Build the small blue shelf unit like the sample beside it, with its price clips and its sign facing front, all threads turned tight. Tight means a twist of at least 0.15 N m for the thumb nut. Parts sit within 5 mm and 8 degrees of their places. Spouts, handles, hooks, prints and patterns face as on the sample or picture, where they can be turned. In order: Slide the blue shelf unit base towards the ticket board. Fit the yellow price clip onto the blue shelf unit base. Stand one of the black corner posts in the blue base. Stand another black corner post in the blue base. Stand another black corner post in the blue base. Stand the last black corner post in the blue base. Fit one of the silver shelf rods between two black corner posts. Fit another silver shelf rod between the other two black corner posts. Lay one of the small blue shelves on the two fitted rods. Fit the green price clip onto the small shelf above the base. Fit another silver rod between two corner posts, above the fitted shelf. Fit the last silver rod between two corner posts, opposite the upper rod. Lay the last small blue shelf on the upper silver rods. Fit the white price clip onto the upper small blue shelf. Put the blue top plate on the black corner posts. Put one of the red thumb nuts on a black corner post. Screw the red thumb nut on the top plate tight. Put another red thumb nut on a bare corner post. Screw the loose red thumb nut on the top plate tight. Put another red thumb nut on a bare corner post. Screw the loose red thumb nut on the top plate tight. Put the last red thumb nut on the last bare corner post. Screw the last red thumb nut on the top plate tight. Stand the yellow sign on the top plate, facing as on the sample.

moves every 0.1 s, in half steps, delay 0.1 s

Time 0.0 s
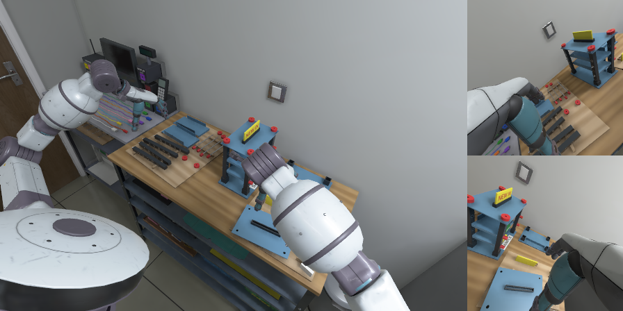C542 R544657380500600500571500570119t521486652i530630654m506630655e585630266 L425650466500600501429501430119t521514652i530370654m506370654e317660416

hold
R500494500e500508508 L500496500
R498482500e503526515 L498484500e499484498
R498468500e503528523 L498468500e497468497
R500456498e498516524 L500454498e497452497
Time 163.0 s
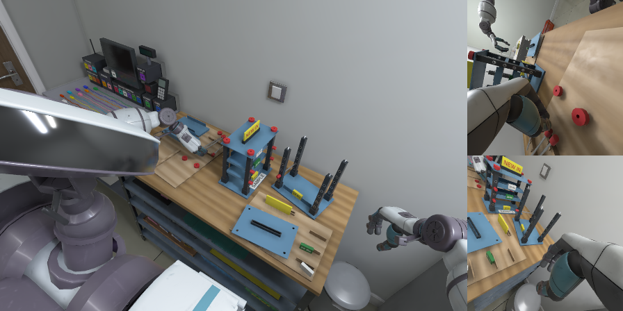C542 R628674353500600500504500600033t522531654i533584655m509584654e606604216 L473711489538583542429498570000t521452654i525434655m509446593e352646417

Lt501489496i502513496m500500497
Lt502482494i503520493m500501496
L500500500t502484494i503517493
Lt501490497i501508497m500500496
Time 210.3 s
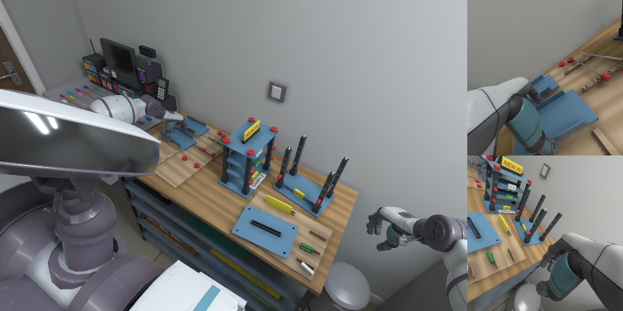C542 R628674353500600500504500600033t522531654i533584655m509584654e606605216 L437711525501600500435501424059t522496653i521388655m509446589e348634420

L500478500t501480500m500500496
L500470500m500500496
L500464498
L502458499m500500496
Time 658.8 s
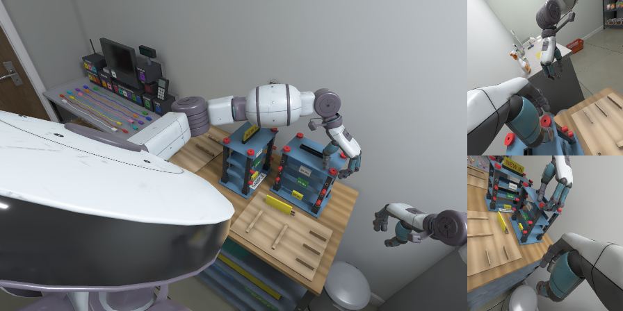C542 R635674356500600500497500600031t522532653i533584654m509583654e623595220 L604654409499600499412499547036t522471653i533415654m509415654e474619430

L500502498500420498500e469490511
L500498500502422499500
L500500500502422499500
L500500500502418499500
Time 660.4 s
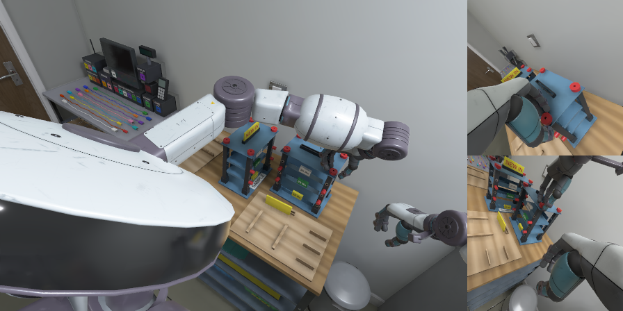C542 R635674356500600500497500600031t522532653i533584654m509583654e623594220 L604655409501600499564499423035t522470653i533415654m509415654e508592410

L501492504501398502500e564450423
L501494502501430502500e542474446
L502494500502470500500
L500494502500494500500
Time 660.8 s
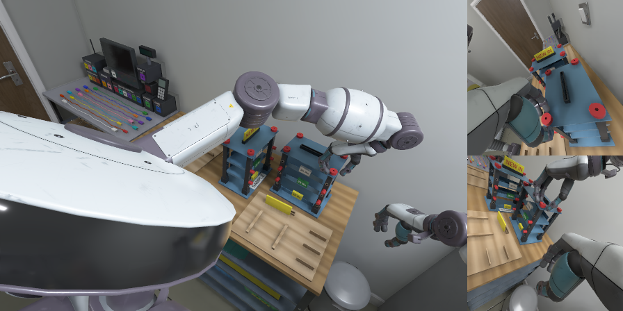C542 R635675356500600500497500600031t522532653i533584654m509583654e623595220 L605655409500600500596500472035t522470653i533415654m509415654e521582396

L498498501
hold
hold
hold
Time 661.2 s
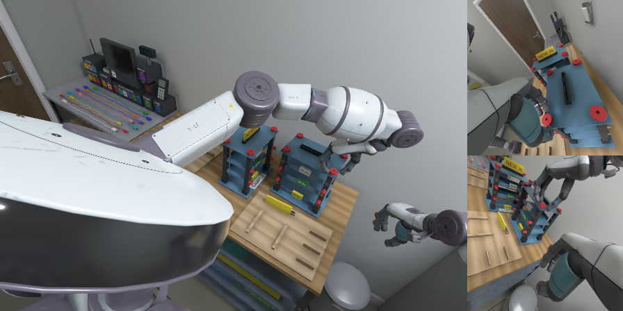C542 R635674356500600500497500600031t522532653i533584654m509583654e623595220 L604654409500600500596500472035t522470653i533415654m509415654e521582396

L500504500t500498500i500502500m500502500e501494496
L497508503t500496500i500504500m500504500e501490496
L497506503e501490496
L498506501i500504500m500504500e501492496
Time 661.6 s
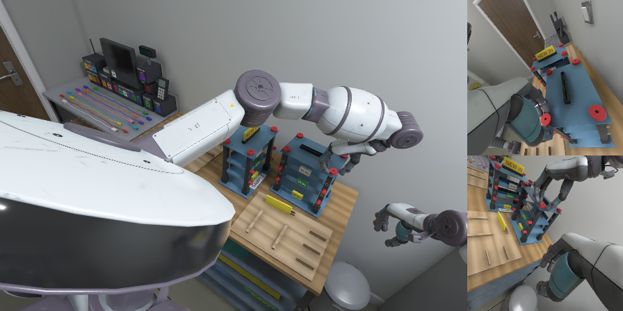C542 R635674356500600500497500600031t522532653i533584654m509583654e623595220 L604655409500600500596500472030t522467653i533417654m509417654e521581395

Lt500497500i500504500m500504500e501492496
Li500504500
Lt500497500i500504500m500504500
L500500500500504500500t499502500i500504500m500499500
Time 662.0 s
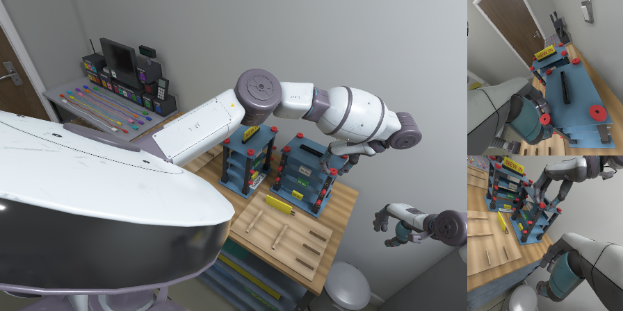C542 R635674356500600500497500600031t522532653i533584654m509583654e623595220 L604656409500600500596500472023t522465653i533422654m509421654e522580394

L500500500500522500500i500505500
L500500500500544500500t500496499i500501499m499502499
L500500498500570500500t501491498i499503498m499504499e466456521
L499500498500592500500t501488498i499504498m499506499
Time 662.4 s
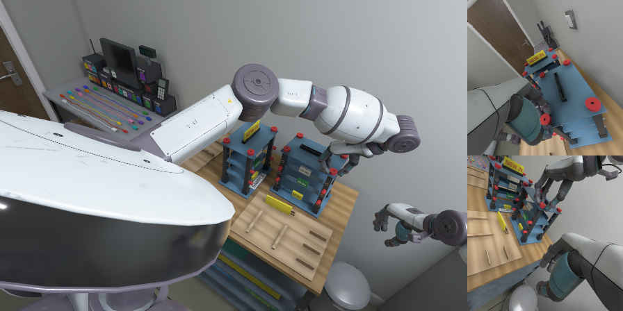C542 R635674356500600500497500600031t522532653i533584654m509583654e623595220 L604656410500600500587500451022t522465653i534423655m509422654e520577396

L499498498500604500500t501489498i499506499m500505499
L498498500498606500500t500489497i499507498m500505498
L498500500498604500500i499508498
L498500500498604500500t500488497i499509497m500507497e412474557
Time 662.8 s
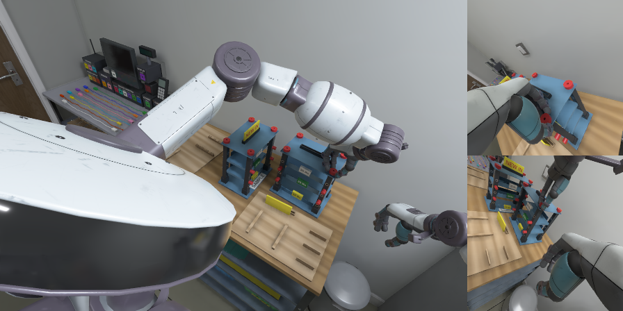C542 R635674356500600501497499600031t522532653i533584654m509583654e623595220 L604656409500600500530500405020t522463653i533423655m509423654e508567404

L499498498499604498500m500506498
L497498497497604497500e404492559
L497500497496606499500
L498500500496604499500e409518554
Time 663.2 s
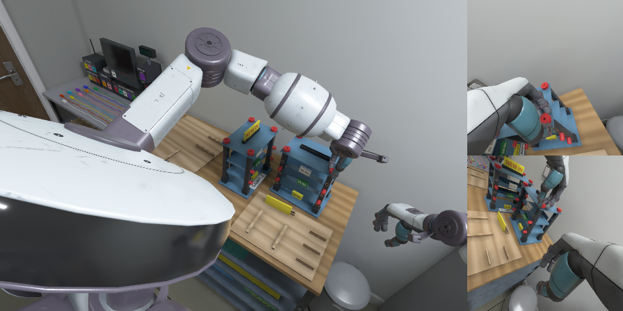C542 R635674356500600500497500600031t522532653i533584654m509583654e623595220 L604656409499600500455499411019t522463653i534423654m509422654e490564416

L498498500497594497500
L498498500497582497500e435530538
L500500500497576497500
L500500498496568499500e463534524
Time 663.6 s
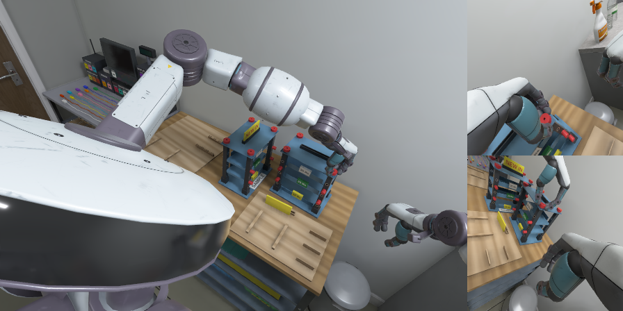C542 R635674356500600500497500600031t522532653i533584654m509583654e623595220 L604655409499600501409499458019t522463653i534424654m509422654e474568425

L500498500496562499500
L500500498496560499500
L500500498496558499500e489580522
L500498498498560500500i499506499m500507498e497606520
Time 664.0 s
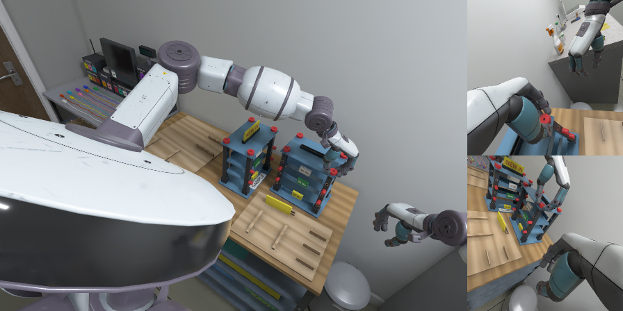C542 R635674356500600500497500600031t522532653i533584654m509583654e623595220 L604655409500600500400500504019t521463653i534425654m509423654e468577430

L500500498498564500500e511626513
L503500497498570501500e531634501
L503500497498576501500e553630486
L503500497500586502500e578618465
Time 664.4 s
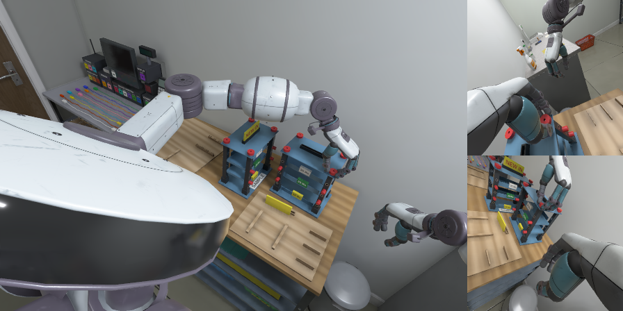C542 R635674357500600500497500600031t522532653i533584654m509583654e623595220 L603655409500600500413500550019t521464653i534425655m509424654e470601432

L503500497500592502500
L501500494500564502500
L501500494500526502500
hold
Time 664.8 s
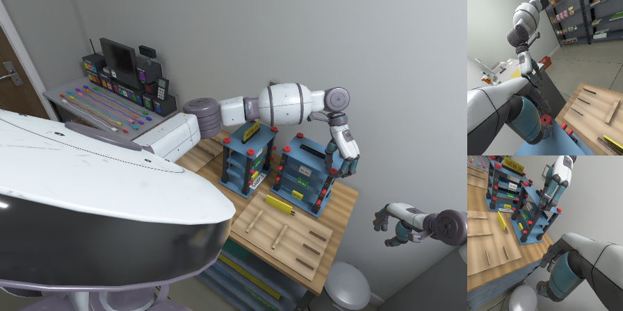C542 R635674356500600500497500600031t522532653i533584654m509583654e623594220 L603655409501600499449501586020t522465653i534426655m509425654e484617426

hold
L501498496t500488497i499503499m500503498
Lt500495499i500501499m500501499
L503496497t500501500i500499500m500501500
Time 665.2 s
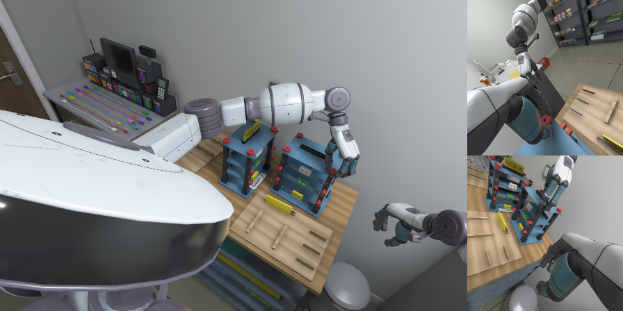C542 R635674356500600500497500600031t522532653i533584654m509583654e623595220 L603655409500600499450501587020t522465653i533425655m509424654e485617425

L501494496m500499500
L501494496i500499500
L500496498502496500500t500499500i500498500m500498500
L500498498502476500500t500501499i500497500m500497500
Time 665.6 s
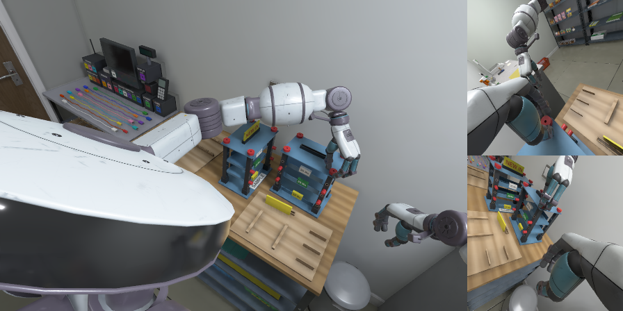C542 R635674356500600500497500600031t522532653i533583654m509583654e623595220 L604654409500600499450501586024t522469654i534425654m509424654e485617425

L500498500500454500500t500504499i500492500m500492500
L498498501500436500500t500504499i500492500e440480529
L498500501500426500500t500503500
L498498500500422500500t500499500
